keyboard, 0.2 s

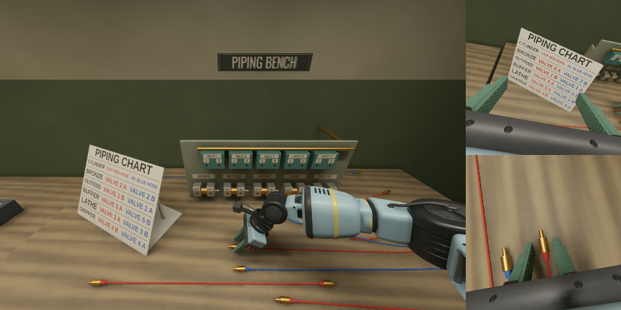R 17 526 312, -51 86 0, 2 1 100, 30. L -516 151 189, 9 55 83, 99 0 -11, 110. Base. Camera 1403, 0 49 87, 100 0 0

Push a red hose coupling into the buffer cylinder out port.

R> f7
